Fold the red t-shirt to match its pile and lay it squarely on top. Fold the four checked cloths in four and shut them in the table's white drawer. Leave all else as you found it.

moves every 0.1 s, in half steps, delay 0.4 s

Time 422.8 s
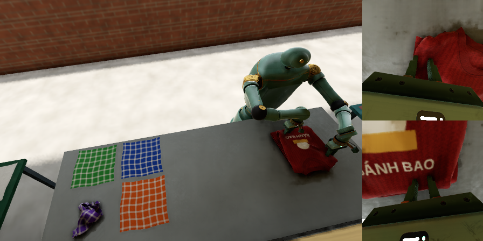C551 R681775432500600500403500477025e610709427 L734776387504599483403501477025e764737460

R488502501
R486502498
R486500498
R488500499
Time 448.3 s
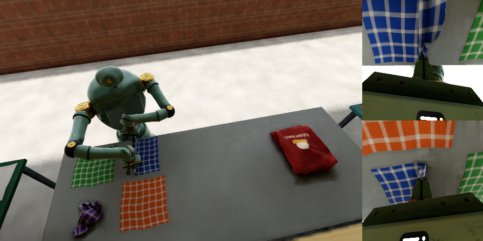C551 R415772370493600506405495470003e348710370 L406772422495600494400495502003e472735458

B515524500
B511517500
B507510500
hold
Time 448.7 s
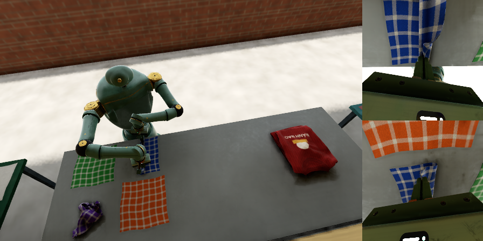C551 R430773371493600506405495470003e362710372 L421772423495600494400495502003e486735459

hold
hold
hold
hold
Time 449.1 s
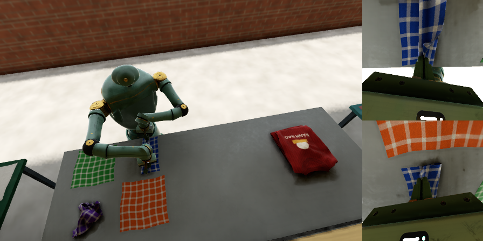C551 R436773371493600506405495470003e368710372 L426772423495600494400495502003e492735459

R500500502500506504500 L500500502498494504500
R500500504501512506500 L499502506495488506500
R500504504503520510500 L501504508495480509500
R499506506502526514500 L501506508492474513500
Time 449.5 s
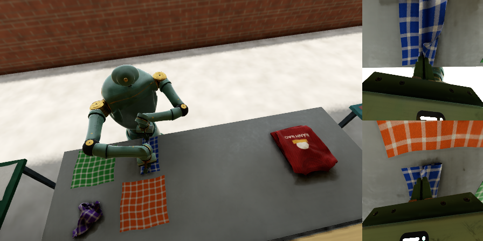C551 R436773371493600506405495470003e368710372 L426772423495600494400495502003e492735459

R499508506502528516500 L503508508492472515500
R501508506502528516500 L503510510490472515500
R501508506502528516500 L503510508490472515500e517538530
R503510506502528516500 L503510506490470515500e514540532
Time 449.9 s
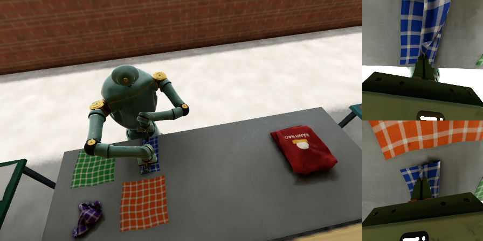C551 R436774372486598510402487485003e372710373 L426774425489599488402487487003e495738462

R503510506504528517500 L505510507492472515500
R503512506504528517500 L505512507492472515500
R503512506500528518500 L505514507492472515500
R506512505498526520500 L505514509494472517500
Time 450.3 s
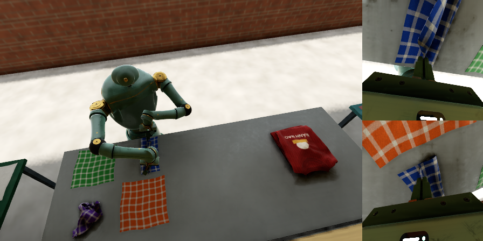C551 R436775373478596515403477502003e378711375 L427776426483596479407477471003e499745469

R506514505498526520500 L507514509496474520500
R507516507498526520500 L507516507495474522500
R507518507498524520500 L507518505495476522500e504552555
R509518505496524520500 L509520505494474519500
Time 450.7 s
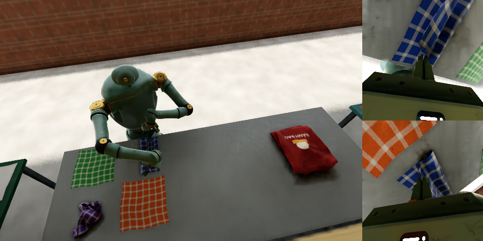C551 R437778375469592522409464520003e385713377 L429778427477593470418465454003e502752476

R509518505496526520500 L509520507494474519500
R509520505498526520500 L509520507496476520500
R507516505498520518500 L507518505496480516500
R506512505499514512500 L506512503497484512500
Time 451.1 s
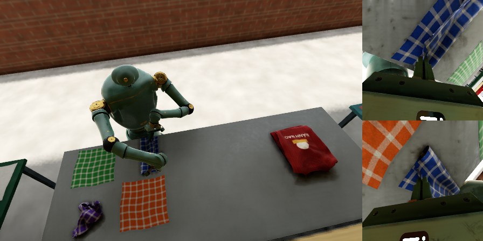C551 R439782376460587528420452537003e394717382 L431782428470587462434452442003e503762487

R504506502497508506500 L504506502
R500502500
hold
hold
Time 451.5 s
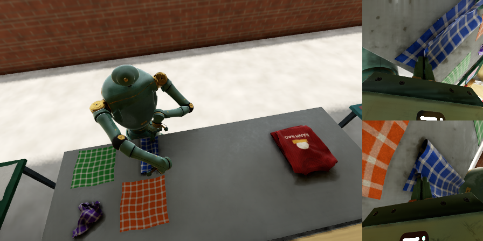C551 R441786377454582534433443548003e403722387 L433786428466582455450443435003e503768496

R500498500500500500512 L498498504500500502512
R502496498500500500523 L500496504502500500523
R513496493498500496500 L509496513504500498500
R524502485495500491500 L518498520509500495500
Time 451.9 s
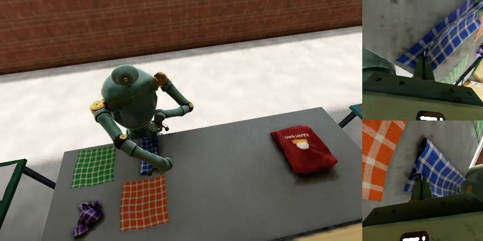C551 R441786377454582534434443549003e403722388 L433786428466582454451443435003e503769497

R537496478490500485500 L529494531515500490500
R543490477484500480508 L534488536522500484508
R532480484483500476500 L523478527524500483500
R515470492483500474508 L511468511524500481508
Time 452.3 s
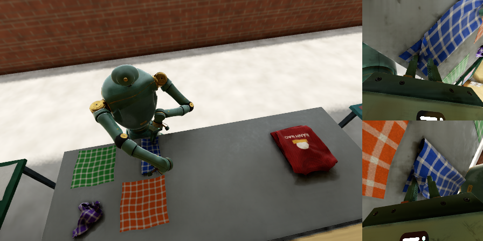C551 R444785375457584532432446550026e405722390 L435786432467584457450446432026e505767498

R502456498485500476500 L500458500524502483500
R496448504486500480506 L498450496520500484506
R493448507488500483500 L497448494516500488500e493420435
R491448507490500485505 L493448491515500490505e488426444
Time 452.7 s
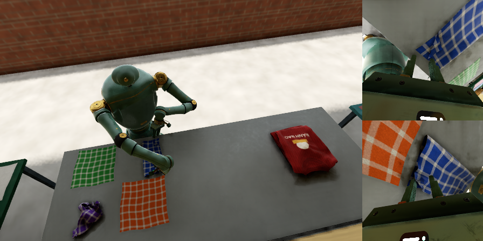C551 R450782372470593523426462555041e400718386 L440782436477592470445462425042e510755490

R489448507493500487500 L491448491513500491500e485428452
R489450509493500489503 L491450491511500491500
R491460509495500491500 L493460493509500493500
R493470505497500494500 L495470493507500495500
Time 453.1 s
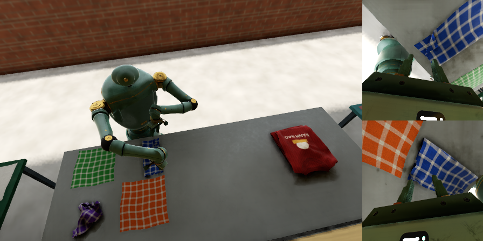C551 R448771372482598513422478558052e388710378 L439771435486597482442477422053e509738476

R496484502498500498500 L496482498e495468489
R498494502 L498494500502500500503
hold
hold
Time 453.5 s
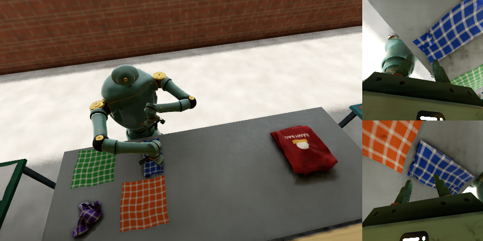C551 R446762374489599509421486559055e381706376 L437762433492599489441486420053e506726470

hold
hold
R498506500498496498500 L497508490500502498494e493492493
R496514498498492496497 L495518477502502496482e489488487
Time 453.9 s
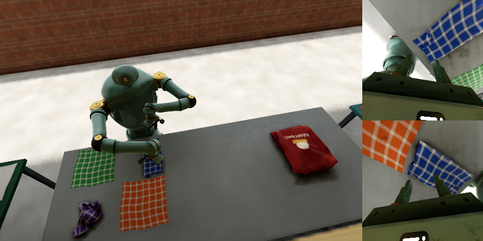C551 R446762374489599509421486559055e381705376 L437762433491599489441486420056e506724469

R493524495499488494500 L490528465504500496500
R490532497497486494500 L487536454507500495467
R488538497495482491500 L488540450507500495500
R488540497495480489500 L487542452507500493460
R488544497495478489500 L489546456507500493482
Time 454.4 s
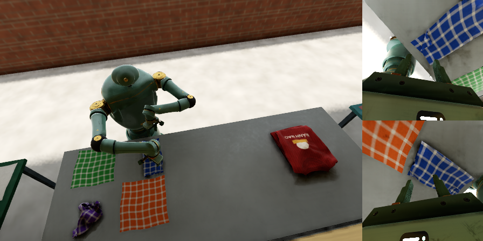C551 R446765373491599507417489555052e379707375 L436766429493599491440489420056e504723467

R488546497493478489497 L488550460509502493500
R486556498495484493500 L488554468505502494500e462540482
R486560502 L487554474e469546490
R487552507 L492544485e482540498
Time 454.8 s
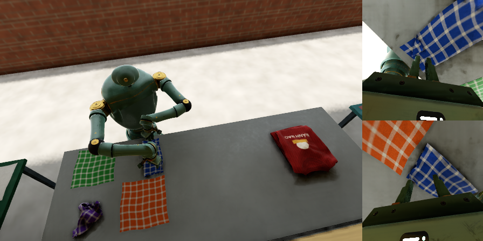C551 R443775372498600502409497542052e374712373 L433776417498600498440498420005e495727460

R491536507 L497530494
R493518505 L498516498
R498504502
hold
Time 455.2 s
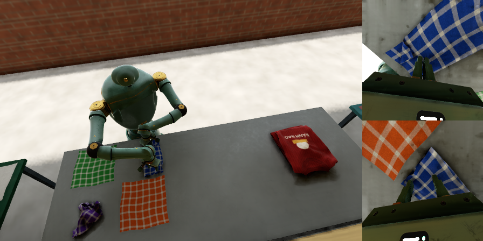C551 R441785372500600500407500537049e370719372 L431786413500600500439500420005e489735457

hold
L505498509
L512498519
L521500531500498500500
L528500537
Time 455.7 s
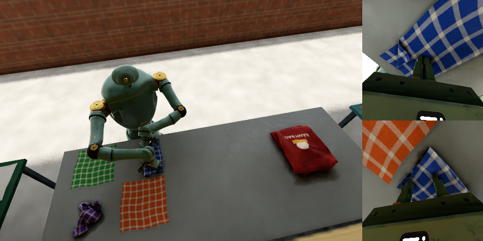C551 R440788373500600500407500537050e370720372 L431788412500600500439500420005e489737458

L530500540
L529500542502500500500
L529500542e533504530
L529498542e533504532
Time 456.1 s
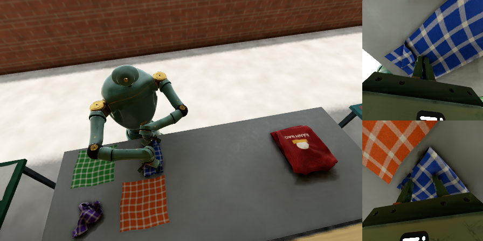C551 R440788373500600500407500537050e370720372 L434788417500600499440499420005e494736461

L530498540e532502534
L530498540
R500496502 L526494539
R500492502 L520486537
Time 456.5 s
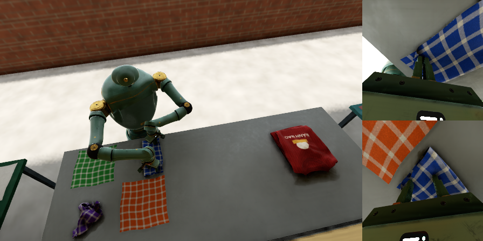C551 R440788372500600500407500537050e370720372 L441788425500600500440500420005e502737468

R500480500500500498500 L511470523
R498468500500498498500 L503458512502500500514
R498460498500492500500 L494452503502506500500
R500456498500486500503 L488452497500514500521e494468485
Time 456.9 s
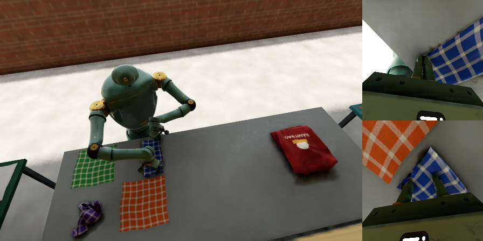C551 R440787373500600500407500537049e370720372 L447786434500600499440500420005e508735474

R498454498500482500500 L483454492500518500500e488472479
R498454496500482500500 L477456489500518500510e483472474
R497454494500484502500 L471460487500518500500e479472473
R497454494500484500500 L469460486500516500510e475472473
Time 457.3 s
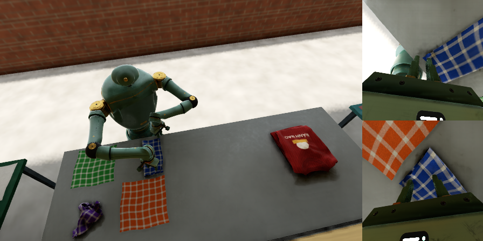C551 R440781372500600500406500534049e369715372 L447779435500600500438500422030e509728473

R496454496500486500500 L469462488500514500500
R499456494500488500503 L471464487500512500504
R499462494500490500500 L477470487500510500500
R498472496500492500500 L483478492500508500500
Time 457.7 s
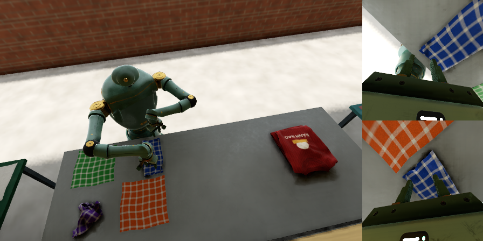C551 R440772371500600500402500522052e368709372 L442770433500600500428500431051e505722467

L488488497
hold
R500498502
hold
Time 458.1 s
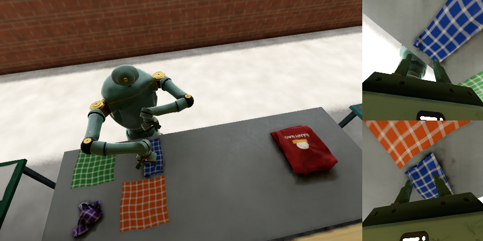C551 R439763370501600500401501513055e367705373 L437763430500600500422500437055e500717463

hold
hold
hold
B498496500
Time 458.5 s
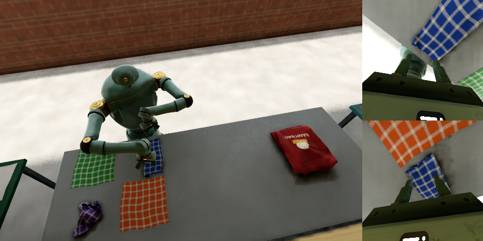C551 R439762370501600500401501512055e367705373 L436762430500600500422500438055e500716463

B495490500
B491482499
B487475499
B484468499
B481463499
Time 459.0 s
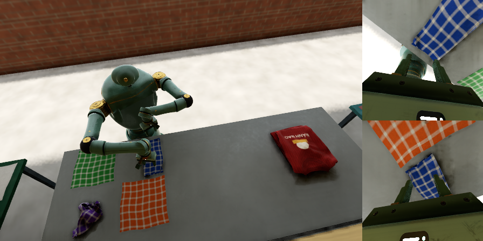C551 R439762370500600500401500512055e365705372 L435762430500600500422500438055e498716463

R498500500 B479458499
B477455498
B475452498
B475452498
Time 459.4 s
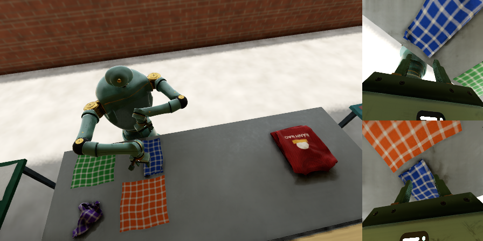C551 R426762367501600500401500512055e351705370 L422762427500600500422500438055e484716460

B475451499
B476453499
B478457499
B480461498
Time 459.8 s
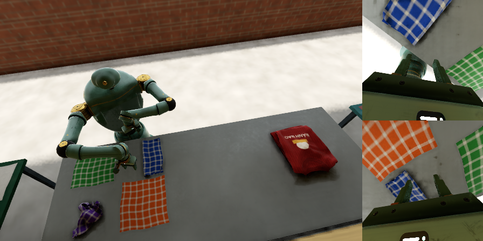C551 R404762363501600500401501513055e329705366 L401762423500600500421500438055e462716455

B483466498
B486472499
B489479500
B493486500
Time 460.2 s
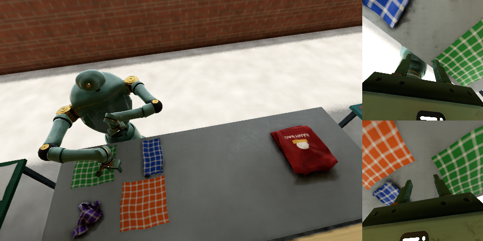C551 R380762359501600500401501513055e308705362 L377762419500600500421500439055e442716451

hold
hold
hold
hold
